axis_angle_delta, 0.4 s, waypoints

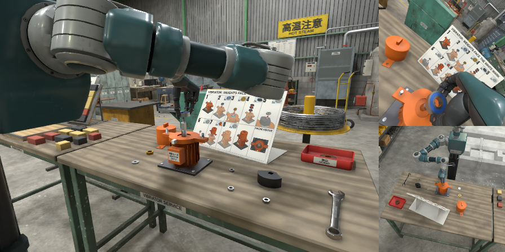R 484 -56 1062, 0 0 -100, 100 -1 0, 43, tips 16 12 124, 24 71 125, 6 69 125, -10 43 56, -22 42 51. Base. Camera -159 -489 1190, 82 53 -23, 53 -85 -4

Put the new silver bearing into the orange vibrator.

position: 0.0 0.1 -2.7; gripper: 2.8; thumb: 0.1 2.4 -0.4; index: -0.2 -1.4 -0.3; middle: 0.0 -1.0 -0.3; ring: 0.0 0.0 0.0; little: 0.1 -0.1 0.1
base: 0.0 0.0 0.0
